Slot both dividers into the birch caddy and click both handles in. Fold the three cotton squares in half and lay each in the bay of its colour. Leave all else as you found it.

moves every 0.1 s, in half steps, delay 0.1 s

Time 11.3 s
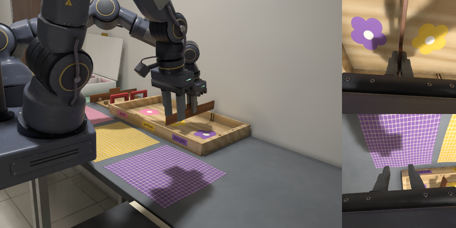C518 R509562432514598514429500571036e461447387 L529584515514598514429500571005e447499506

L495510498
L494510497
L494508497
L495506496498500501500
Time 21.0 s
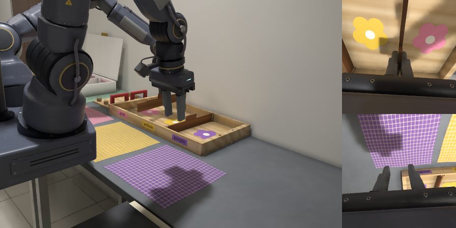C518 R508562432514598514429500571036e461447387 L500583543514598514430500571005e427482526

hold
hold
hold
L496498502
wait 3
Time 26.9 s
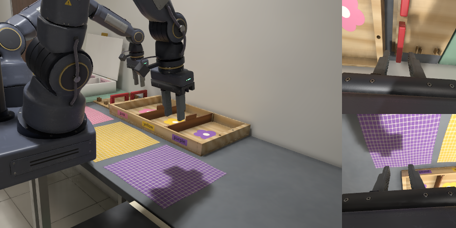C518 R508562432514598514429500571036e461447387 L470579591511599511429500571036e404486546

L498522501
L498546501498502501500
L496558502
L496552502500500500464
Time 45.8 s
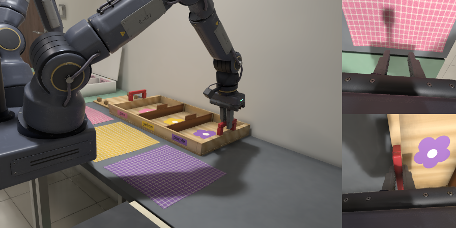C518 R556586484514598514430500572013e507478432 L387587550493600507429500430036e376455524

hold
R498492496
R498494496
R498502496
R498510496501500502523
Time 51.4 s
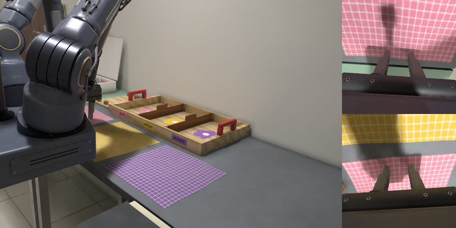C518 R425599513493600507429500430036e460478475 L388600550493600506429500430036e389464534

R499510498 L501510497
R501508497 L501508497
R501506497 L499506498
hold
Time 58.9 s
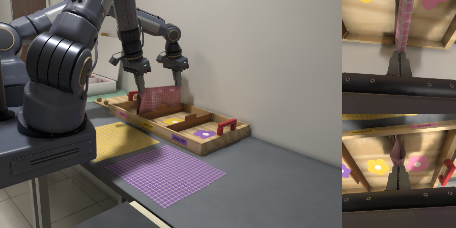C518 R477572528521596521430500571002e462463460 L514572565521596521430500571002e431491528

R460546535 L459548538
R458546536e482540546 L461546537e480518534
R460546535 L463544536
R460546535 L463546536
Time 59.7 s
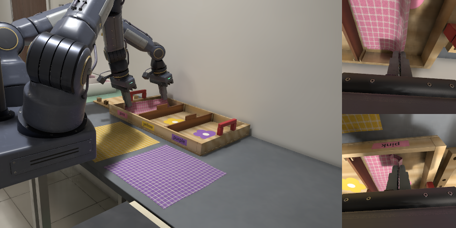C518 R462592543521596520430501571002e452480479 L499592580521596521429500571002e424498540

R469534526 L470536528
R481520515 L481520515
hold
hold
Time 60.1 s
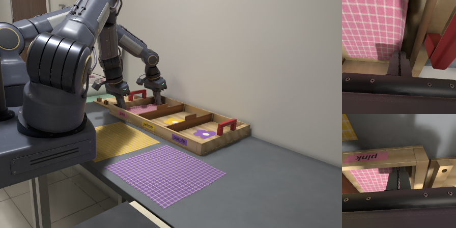C518 R456599548521596520429501571002e449486482 L494599585521596520430500571002e422501543

hold
R501498497500500500512 L500498500500500500512
hold
hold
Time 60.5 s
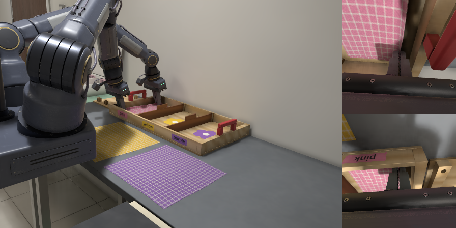C518 R456599548521596520429501571002e449486482 L494599586521596520429500571002e422501543

L501500497
R499494498 L500494496
R499472498 L500472496
R499444498 L501442497
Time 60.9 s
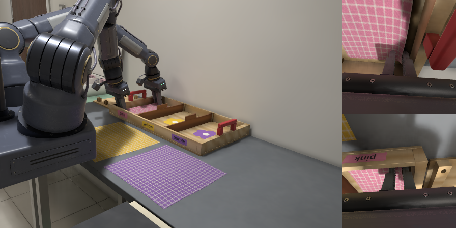C518 R456598548521596520429501571014e449485481 L494598585521596520430500571014e422500542

R500414496 L501412497
R501396493501502502522 L497394495500502500522
R502400470501512502500 L490400485501512502500
R501420440499522503500 L478422473500522504500
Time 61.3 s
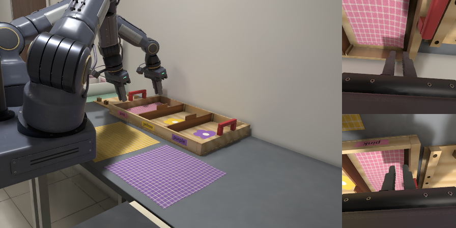C518 R456581548521596521430500572014e451473473 L493581585521596520430500572014e417488540

R503454414500532504500 L465454462500530504500
R507484400500538504500 L458482457500536504500
R511500396500540504500 L455498452501540506500
R512500398498540505500e499464457 L454500450499540507500
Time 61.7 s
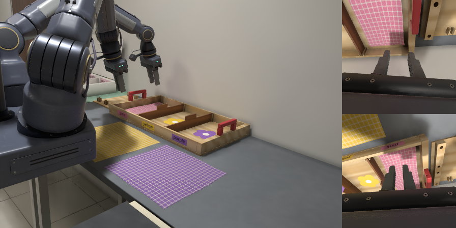C518 R457573530522596516448498586014e448462462 L486573578522596516448498585036e408480540

R514498401499540507500 L450500445499540507500
R516500405498538505500 L447500445498538505500e451478506
R517500406500540504500 L444498439500540504500e450476505
R518498413500540504500 L443498438500540504500
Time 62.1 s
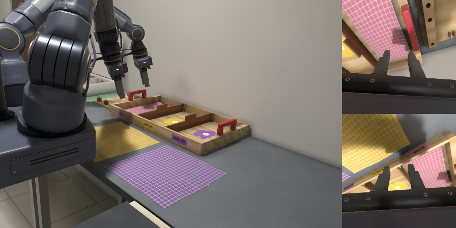C518 R461573511522597509474497596036e448455453 L476573567522597510474496596036e399474541

R522498415501540506500 L444498430499540507500
R523500417499540507500 L442500427499538507500
R522500424498538505500 L444500423499538507500
R522502428498538505500 L441502421498540505500
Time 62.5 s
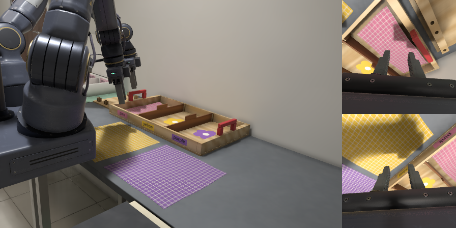C518 R464573496520598505499495600036e449452447 L466573555520598505498496600036e392469539

R520504432500540504500 L442504415498540505500
R519508435500540504500 L443506413501538506500
R517512440500540504500 L445512407501540506500
R518518445499538507500 L449518407499540507500
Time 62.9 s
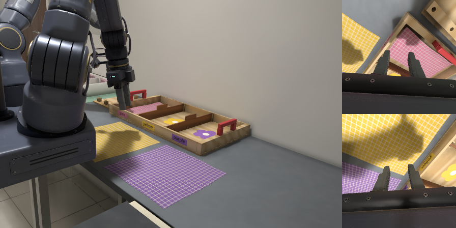C518 R469574480516599499530496595036e451449441 L453574536516599499530496595036e385463535

R514526447499540507500 L449526403498540505500
R513532449500538504500 L452530401498538505500
R508536452500538504500 L454536400499538507500e533504493
R506540456500536504500 L458540402499536507500
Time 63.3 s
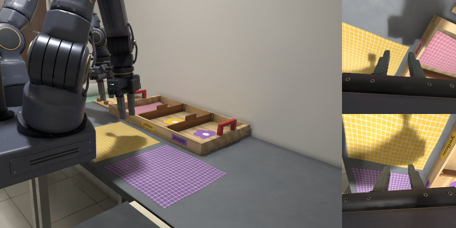C518 R472580470511599495555498583036e454451444 L443580516511599495555498583036e389462532

R505536463500530504500 L467536418500530504500
R503528473499522503500 L475528438499522503500
R500514487501512502500 L485514465498512501500
R499504494500504500500
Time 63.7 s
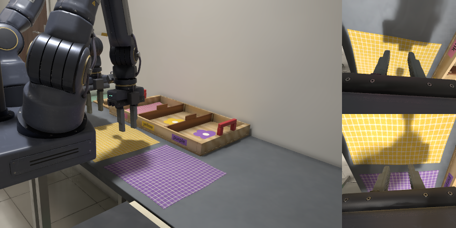C518 R473587464507599493571500571036e457454448 L437587501507600493571500571036e397463530

L499500498500500500500
hold
hold
hold
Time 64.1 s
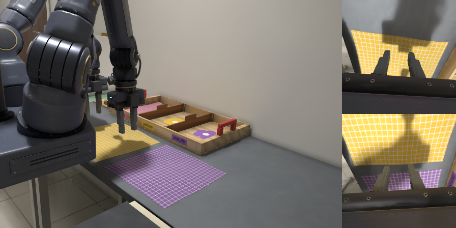C518 R473587463507599493571500570036e457454448 L436587501507599493571500570036e398463530

hold
R497500499 L500498500
hold
hold
hold
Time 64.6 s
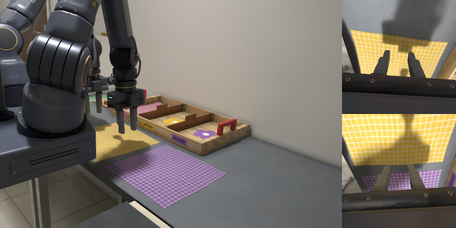C518 R473587463507599493571500570036e457454449 L437587501507599493571500570036e398463530

R500522496500504500500 L503522501500504500500
R502544495500508500500 L505544502502508499500
R502556495 L505556502
R500552496501504502500 L504550498500504500500
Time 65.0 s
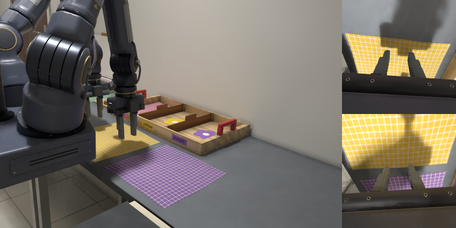C518 R473594463507599492574500568036e459459456 L438594502507600493573500568036e405467530

R498540496 L501540497500502500500
R499526498 L500526500
R500514500 L497516499
R498510501 L499510498
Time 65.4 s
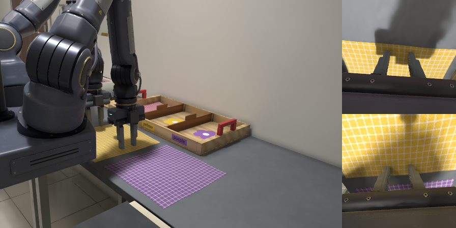C518 R473601463506600493574500567036e461464462 L438600502507600493574500567036e412470529

R500508500 L499508498
R499508498 L499506498
L499504498
hold
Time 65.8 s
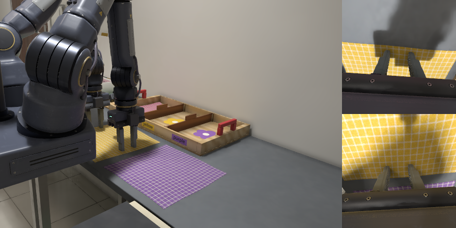C518 R473602463506600493574500567036e462466464 L438602502507600493574500567036e414471528

hold
hold
R500504496499500498490 L497504499500500500490
R500504496499500498490 L498504501500500500490
R500504496500500500490 L498504501500500500490
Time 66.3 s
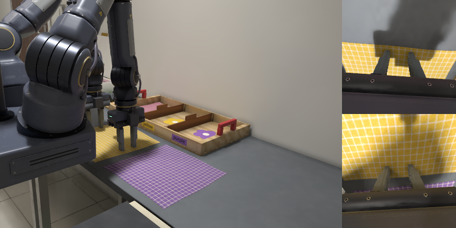C518 R473602463507600493574500567036e461466464 L438602502507600493574500567036e414471528

R499504498 L499504498
hold
R499504498499500498490 L498504501500500500490
R500504500500500500490 L500504500500500500490
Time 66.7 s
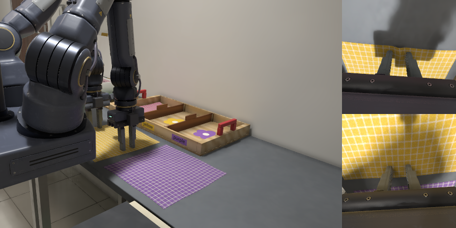C518 R473602463506600493574500567020e462466464 L438602501507600493574500567020e414471528

R500504500500500500490 L502504499500500500492
R500504500500500500492 L502504499500500500492
R499504498499500498495 L500504500500500500495
hold
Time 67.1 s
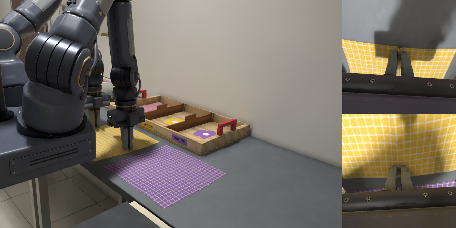C518 R473602463506600493574500567007e462466464 L438602501506600493574500567007e414472528

R499504498500500500500 L500504500
hold
hold
hold
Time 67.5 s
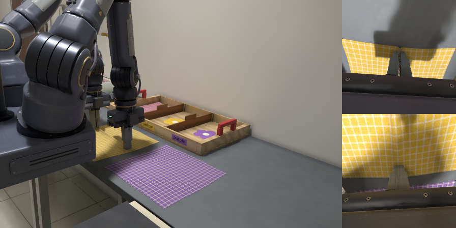C518 R473602463506600493574500567000e462466464 L438602501506600493574500567002e414472528

hold
R501494497
R501486497500500500540
R499486498500500500540
R497492499500500500540
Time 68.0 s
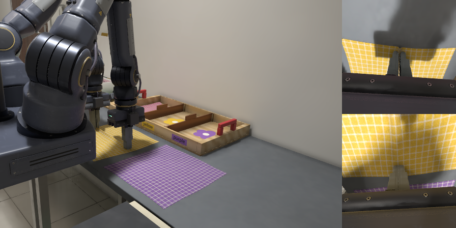C518 R473601463506600493574500567000e462464462 L438602501506600493574500567002e414472528

R500498500500500500540
R500498500500500500533
hold
hold
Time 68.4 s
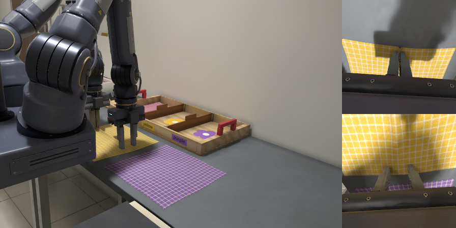C518 R473600463506600493574500567046e461464462 L438602501506600493574500567002e414472528

R499500498
hold
R499506498
R499510498
R500512500
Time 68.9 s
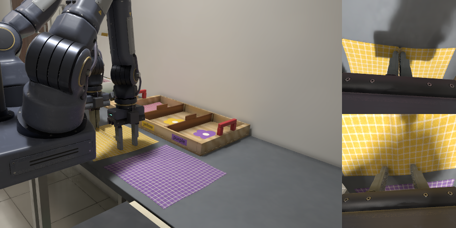C518 R473601463506600493574500567046e462465463 L438602501506600493574500567002e414472528

R500510500
hold
hold
hold
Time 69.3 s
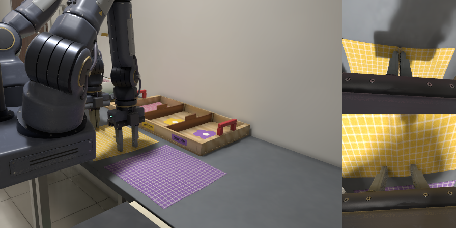C518 R473602463506600493574500567046e462466464 L438602501506600493574500567002e414472528

hold
R499506498500500500493
R501506497500500500490
R499506498499500498490
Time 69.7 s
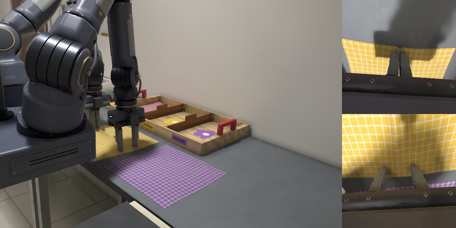C518 R473602463506600493574500567046e462466464 L438602501506600493574500567002e414472528

R499506498499500498490
R499506498500500500490
R501506497500500500490
R501506497500500500490
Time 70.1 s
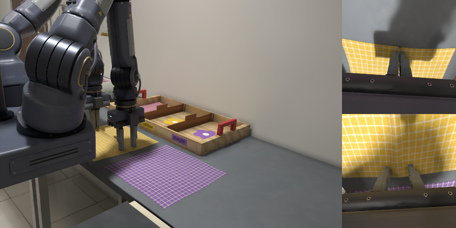C518 R473602463506600493574500567036e462466464 L438602501506600493574500567002e414472528

R499506498500500500490
R499506498500500500490
R501506497500500500490
R499506498499500498490
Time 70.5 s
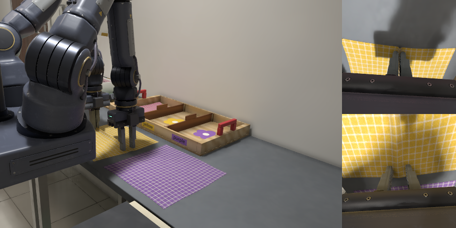C518 R473602463506600493574500567018e462466464 L438602501506600493574500567002e414472528

R499506498499500498491
R499506498500500500492
R501506497500500500492
R501506497500500500492
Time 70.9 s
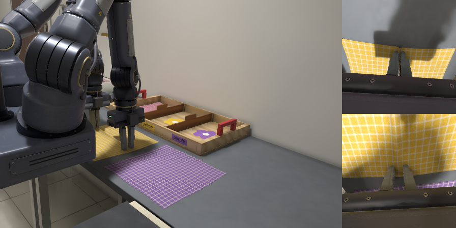C518 R473602463506600493574500567012e462466464 L438602501506600493574500567002e414472528

R501506497500500500494
hold
hold
hold
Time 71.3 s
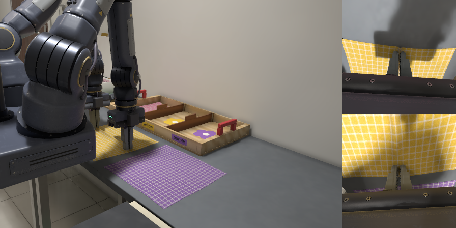C518 R473602462506600493574500567003e462466463 L438602501506600493574500567002e414472528

R500506500499500498495
hold
hold
hold
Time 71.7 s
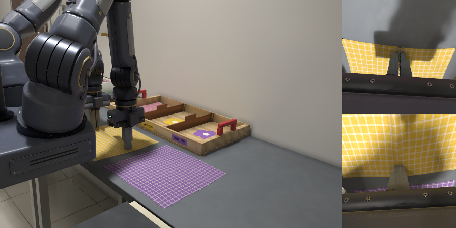C518 R473602463507600493574500567000e462466464 L438602501506600493574500567002e414472528

hold
hold
hold
R499498498
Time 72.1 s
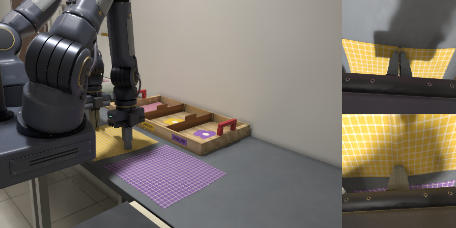C518 R473602463507600493574500567000e462466464 L438602501506600493574500567002e414472528

R499490498500500500540
R499490498500500500540
R499492498500500500540
R499496498500500500540
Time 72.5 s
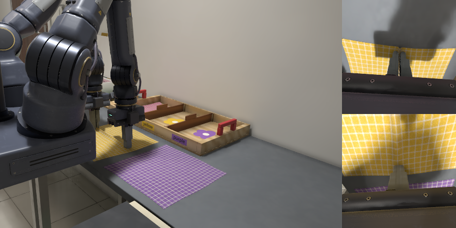C518 R473600462506600493574500567000e461464462 L438602501506600493574500567002e414472528

R500498500500500500540
R500498500500500500539
hold
hold
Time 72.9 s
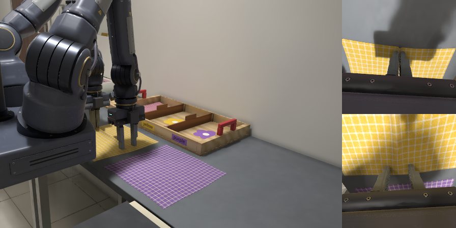C518 R473600463506600492574500567047e461464462 L438602501506600493574500567002e414472528

R499500498
R499506498
R499510498
R500512500
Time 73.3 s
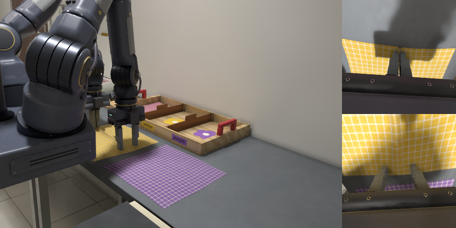C518 R473601462506600492574500567046e462465463 L438602501506600493574500567002e414472528

R499510498
R499506498
R499506498500500500497
R499506498500500500490
R499506498500500500497
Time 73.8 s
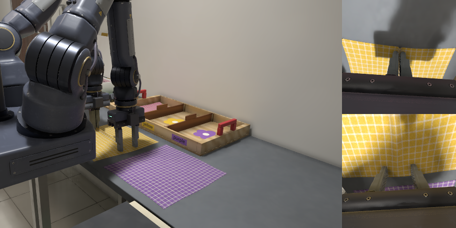C518 R473602463506600493574500567046e462466464 L438602501506600493574500567002e414472528

hold
R499506498500500500505
hold
hold
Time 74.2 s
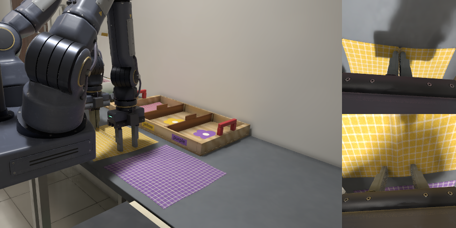C518 R473602463506600493574500567046e462466464 L438602501506600493574500567002e414472528

hold
hold
R502506499
hold
hold
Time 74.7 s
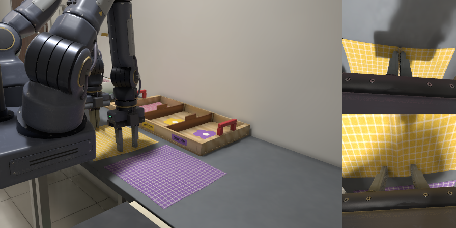C518 R473602463506600493574500567046e462466464 L438602501506600493574500567002e414472528

R501506497499500498496
R501504497499500498492
hold
R499504498500500500493
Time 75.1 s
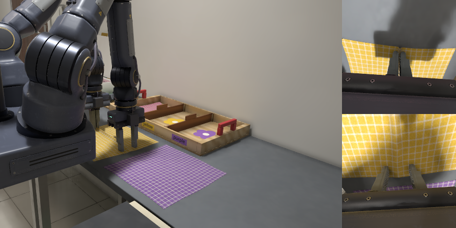C518 R473602463507600493574500567038e462466464 L438602501506600493574500567002e414472528

hold
R501504497500500500495
hold
R499506498499500498496
